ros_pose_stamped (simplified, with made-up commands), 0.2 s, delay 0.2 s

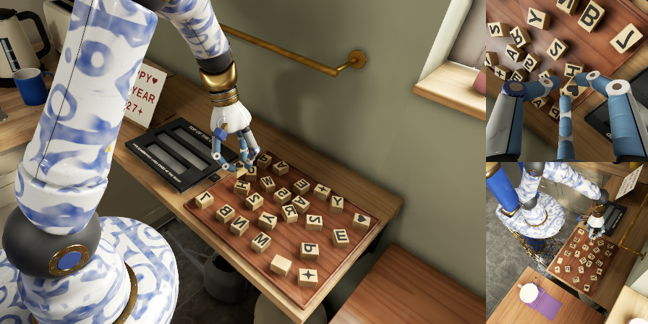R 464 44 89, 2 -33 -94, -7 94 -34, 27, tips 0 -19 144, 20 9 146, -21 9 146. Base. Camera 20 -359 605, 57 51 -65, 69 -72 4
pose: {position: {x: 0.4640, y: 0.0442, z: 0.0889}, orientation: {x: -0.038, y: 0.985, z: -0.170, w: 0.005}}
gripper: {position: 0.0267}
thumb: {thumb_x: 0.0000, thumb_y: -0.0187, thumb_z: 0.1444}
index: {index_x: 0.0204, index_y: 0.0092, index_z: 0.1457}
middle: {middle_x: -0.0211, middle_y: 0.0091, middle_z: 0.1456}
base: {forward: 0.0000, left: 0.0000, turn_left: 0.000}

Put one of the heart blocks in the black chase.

pose: {position: {x: 0.4885, y: 0.1494, z: 0.0826}, orientation: {x: -0.048, y: 0.984, z: -0.170, w: 0.008}}
gripper: {position: 0.0119}
thumb: {thumb_x: 0.0000, thumb_y: -0.0185, thumb_z: 0.1443}
index: {index_x: 0.0136, index_y: 0.0079, index_z: 0.1435}
middle: {middle_x: -0.0142, middle_y: 0.0078, middle_z: 0.1434}
base: {forward: 0.0001, left: 0.0001, turn_left: 0.001}
